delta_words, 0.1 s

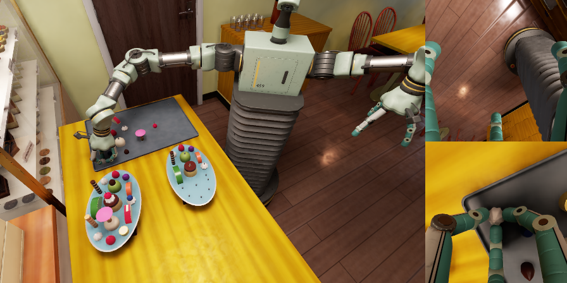R -443 743 555, -23 96 -15, 42 24 88, 19, tips 0 -19 146, 15 9 147, -14 8 146. L 554 454 489, 0 100 0, -97 0 -25, 142, tips 0 82 147, 71 -41 147, -71 -41 147. Base. Camera 766, 3 74 67, 100 -4 0

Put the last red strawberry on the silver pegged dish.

R right 4 away 4 tipaway 0 close 15t500504498i493496497m505498498 L right 0 B500500500
